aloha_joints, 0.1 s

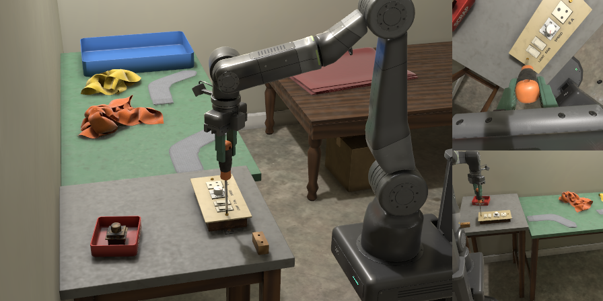R joints 9 16 88 0 75 40, 453 -129 211, 1 0 -100, -76 -65 0, 31. Torso joints 385. Base. Camera 758 1290 960, -19 -87 -45, -98 22 -1
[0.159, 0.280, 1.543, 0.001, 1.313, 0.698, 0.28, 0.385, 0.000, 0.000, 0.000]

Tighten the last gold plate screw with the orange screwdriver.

[0.162, 0.277, 1.551, 0.007, 1.305, 1.195, 0.20, 0.385, 0.000, 0.000, 0.000]
